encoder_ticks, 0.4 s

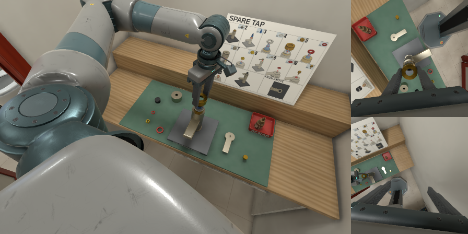R joints 164 18 -129 77 -33 109 -127, 463 -182 776, 4 -13 -99, -22 -97 12, 128. L joints 84 57 -87 129 -94 91 161, 471 270 234, 0 0 -100, -100 2 0, 50. Torso joints 855. Base. Head 44 56. Camera 106 51 718, 40 39 -83, 70 -72 0
3914,2257,581,2919,1677,3290,598,128,3000,2691,1061,3511,978,3079,3875,50,855,0,0,2048,2551,2681

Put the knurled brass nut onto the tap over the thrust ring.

3914,2257,581,2918,1677,3290,598,128,2973,2688,1030,3501,934,3045,3921,41,855,0,0,2048,2550,2681
